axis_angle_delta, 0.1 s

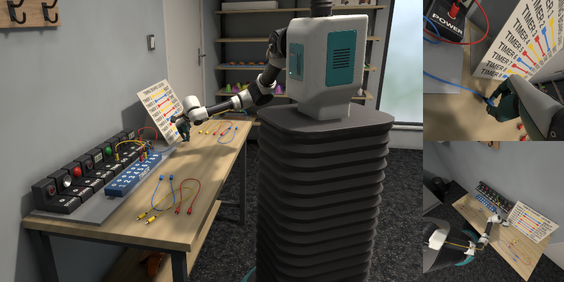R 317 -620 756, -23 -11 -97, 42 -91 0, 2, tips 15 33 124, 16 57 126, 7 44 67, -10 41 60, -22 41 54. Base. Camera 614 937 1307, -25 -91 -34, -96 27 -3

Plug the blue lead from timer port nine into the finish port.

position: -0.3 1.1 -0.1; rotation: -0.03 0.04 -1.00 9.7; gripper: 0.0; thumb: 0.1 0.5 -0.1; index: 0.1 -0.5 -0.1; middle: 0.0 0.0 0.1; ring: 0.0 0.0 0.0; little: 0.0 0.0 -0.1
